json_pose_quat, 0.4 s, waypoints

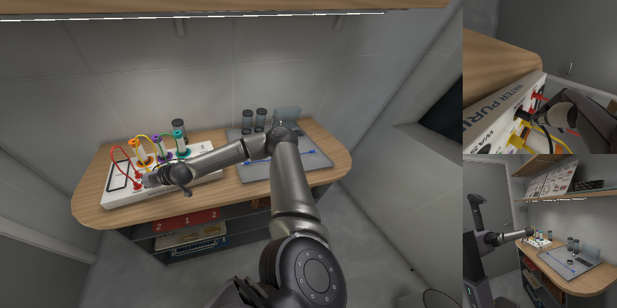R 564 -79 936, 76 -19 -62, 26 97 2, 0, tips 9 36 105, 14 40 105, 6 39 53, -8 36 47. Base. Head -43 45. Camera 101 -56 1412, 53 -48 -70, -68 -74 0
{"arm": {"position": [0.564, -0.079, 0.936], "rotation": [0.434, 0.122, 0.891, -0.048], "gripper": 0.000, "thumb": [0.009, 0.036, 0.105], "index": [0.014, 0.040, 0.105], "middle": [0.006, 0.039, 0.053], "ring": [-0.008, 0.036, 0.047]}, "base": [0.000, 0.000, 0.000], "head": [-0.742, 0.780]}

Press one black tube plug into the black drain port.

{"arm": {"position": [0.566, -0.081, 0.938], "rotation": [0.418, 0.123, 0.898, -0.056], "thumb": [0.015, 0.058, 0.097], "index": [0.018, 0.021, 0.096], "middle": [0.006, 0.037, 0.053]}}
